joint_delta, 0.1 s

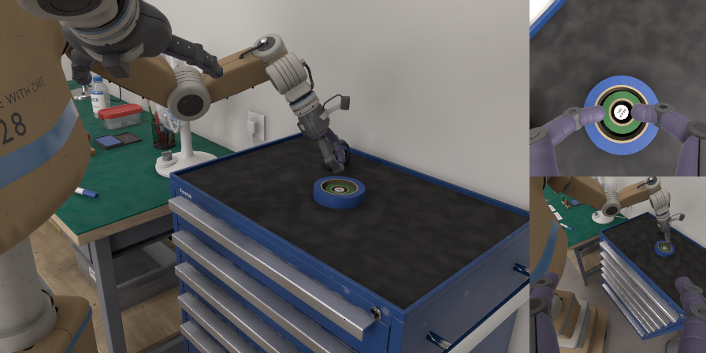R joints 121 55 -92 127 -31 34 -168, 289 -67 383, -5 84 -53, 100 9 4, 126, tips 0 -74 146, 0 74 147. L joints 41 30 3 74 -84 -57 158, 549 403 71, 53 -6 -84, -12 -99 -1, 26, tips 0 22 130, 0 -21 131. Torso joints 640. Camera 463 -619 513, -7 91 -42, 100 8 -1

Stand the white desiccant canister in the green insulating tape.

R500501500501500499500500 L446533511611500549552540t500523512i500471516
